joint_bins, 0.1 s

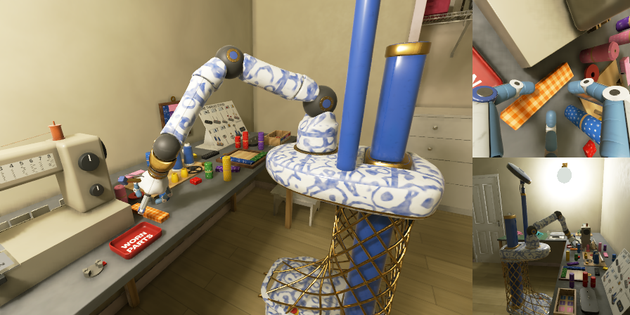R joints -37 61 26 85 97 -44 -8, 506 433 48, 54 2 -84, 45 -86 27, 57, tips 0 -36 138, 32 18 138, -32 18 138. Torso joints 583. Base. Camera -111 838 437, 50 -80 -34, -86 -52 -4

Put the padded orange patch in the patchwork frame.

128 132 127 123 127 129 127 101 128 128 128 128 128 128 128 128 128 128 128 128 128
